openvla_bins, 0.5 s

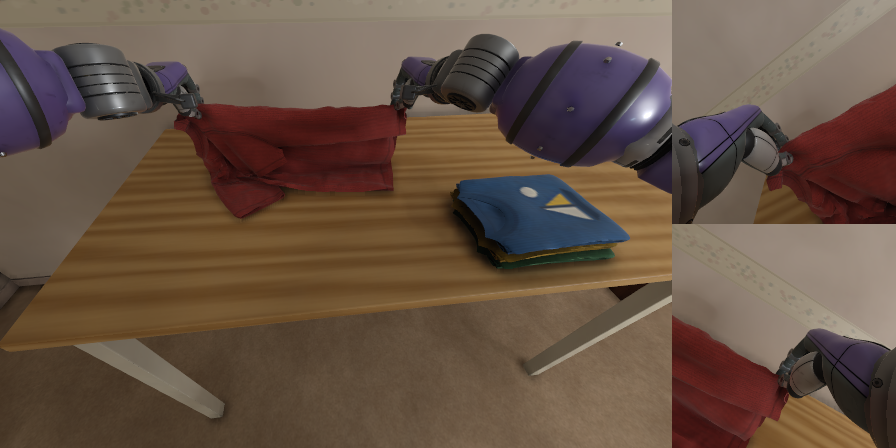R 130 -248 546, -15 23 96, -9 -97 22, 0, tips 15 49 121, 21 57 126, 4 54 124, -13 50 122. L -281 -223 521, -6 23 97, 9 97 -22, 0, tips 17 -44 122, 23 -60 126, 5 -58 126, -13 -52 122. Base. Head -6 45. Camera 377, 0 -71 -71

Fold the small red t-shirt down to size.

126 161 125 132 123 128 0 128 128 128 128 128 128 128 128 128 128 128 128 126 157 128 133 128 128 1 128 128 128 128 128 128 128 128 128 128 128 128 128 128 128 128 128
